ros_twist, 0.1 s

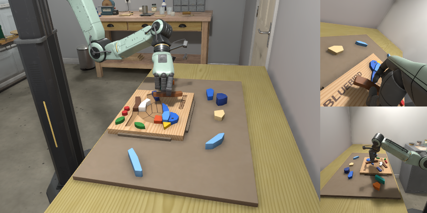R 471 -362 82, -1 -4 -100, -9 -99 4, 6, tips 22 37 129, 24 71 131, 8 54 76, -13 51 68. Base. Camera 390 -1269 509, 5 88 -47, 100 -7 -4

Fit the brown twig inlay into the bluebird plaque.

twist: {linear: {x: -0.072, y: -0.050, z: 0.008}, angular: {x: 0.05, y: 0.04, z: 0.70}}
gripper: {position: 0.000}
thumb: {thumb_x: 0.000, thumb_y: 0.000, thumb_z: 0.000}
index: {index_x: 0.000, index_y: 0.000, index_z: 0.000}
middle: {middle_x: 0.000, middle_y: 0.000, middle_z: 0.000}
ring: {ring_x: 0.000, ring_y: 0.000, ring_z: 0.000}
cmd_vel: {linear: {x: 0.000, y: 0.000}, angular: {z: 0.00}}
